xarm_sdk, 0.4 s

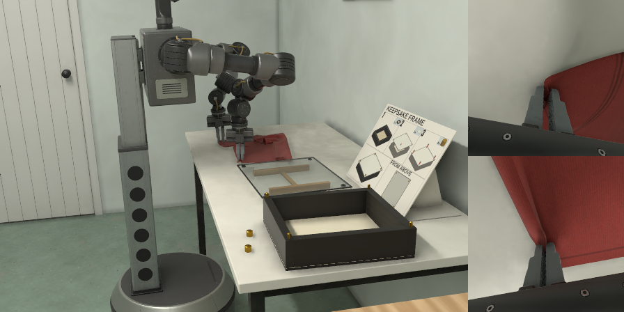R 316 -88 14, 0 0 -100, 97 -24 0, 4. L 290 208 14, 5 -1 -100, 97 -24 5, 9. Base. Camera -114 -2042 639, 19 94 -29, 98 -21 -4
right.set_servo_cartesian([315.7, -88.3, 14.1, 179.8, 0.2, 76.3])
right.set_gripper_position(27)
left.set_servo_cartesian([289.5, 207.9, 13.7, 177.1, 0.1, 76.2])
left.set_gripper_position(71)
base.move(0.0, 0.0, 0.0)

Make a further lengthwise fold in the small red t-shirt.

right.set_servo_cartesian([316.6, -88.2, 11.1, 180.0, 0.2, 76.3])
right.set_gripper_position(19)
left.set_servo_cartesian([294.3, 206.9, 10.8, 177.0, 0.1, 76.2])
left.set_gripper_position(49)
